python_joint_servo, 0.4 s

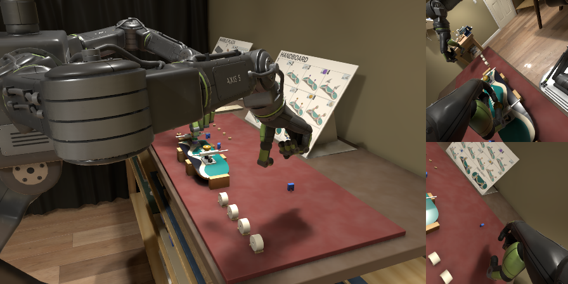R joints 114 73 -113 115 82 -53 25, 472 -295 131, 0 0 -100, 94 35 0, 22, tips 17 21 107, 17 72 108, 7 43 74, -10 40 66, -22 39 60. L joints 101 41 -108 108 119 -47 -43, 404 60 80, 1 1 -100, 11 99 1, 7, tips 19 -32 106, 19 -62 108, 7 -45 62, -10 -43 56, -22 -41 51. Torso joints 401. Base. Camera 137 -851 425, 31 88 -36, 94 -34 -1
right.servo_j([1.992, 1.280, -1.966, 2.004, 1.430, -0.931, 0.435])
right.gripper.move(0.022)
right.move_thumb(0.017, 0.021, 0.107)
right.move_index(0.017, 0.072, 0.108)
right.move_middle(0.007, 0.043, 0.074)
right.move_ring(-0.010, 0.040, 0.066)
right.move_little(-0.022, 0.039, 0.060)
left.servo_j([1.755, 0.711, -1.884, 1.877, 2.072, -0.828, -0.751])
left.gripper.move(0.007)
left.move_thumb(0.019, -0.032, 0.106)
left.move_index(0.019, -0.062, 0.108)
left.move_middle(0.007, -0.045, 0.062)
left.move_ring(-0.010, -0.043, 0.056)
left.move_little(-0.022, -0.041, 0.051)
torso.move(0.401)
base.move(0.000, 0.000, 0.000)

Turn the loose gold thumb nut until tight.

right.servo_j([1.987, 1.280, -1.970, 2.005, 1.423, -0.925, 0.438])
right.move_middle(0.007, 0.044, 0.073)
right.move_little(-0.021, 0.039, 0.060)
left.servo_j([1.592, 0.474, -1.695, 1.504, 2.253, -1.438, -1.582])
left.gripper.move(0.000)
left.move_thumb(0.018, -0.038, 0.103)
left.move_index(0.020, -0.054, 0.105)
left.move_ring(-0.011, -0.043, 0.056)
left.move_little(-0.021, -0.040, 0.052)
torso.move(0.404)
